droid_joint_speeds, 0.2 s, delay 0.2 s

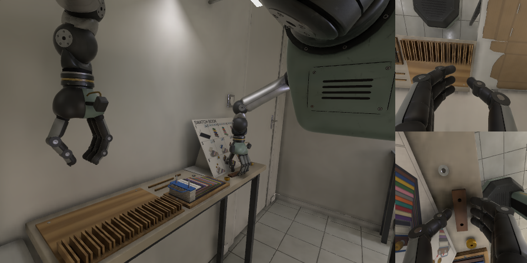R joints 93 57 -124 99 -59 -2 -41, 468 -371 843, -3 1 -100, -99 14 3, 35, tips 0 -27 145, 23 26 146, 0 26 147, -23 26 146. L joints 124 55 -128 112 -74 14 53, 484 333 1041, -1 0 -100, -1 100 0, 21, tips 0 20 144, 23 -19 147, 0 -19 147, -23 -18 146. Torso joints 796. Base. Camera 28 496 1166, 63 -77 -14, -77 -64 5

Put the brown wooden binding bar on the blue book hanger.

[-0.02, -0.01, 0.00, -0.03, 0.02, 0.01, -0.02, 0.72, 0.000, 0.000, 0.000, 0.000, 0.000, 0.000, 0.000, 0.000, 0.000, 0.000, 0.000, 0.000, 0.00, -0.01, 0.00, -0.01, 0.00, 0.00, 0.00, 0.83, 0.000, 0.000, 0.000, 0.000, 0.000, 0.000, 0.000, 0.000, 0.000, 0.000, 0.000, 0.000, 0.000, 0.000, 0.000, 0.00]
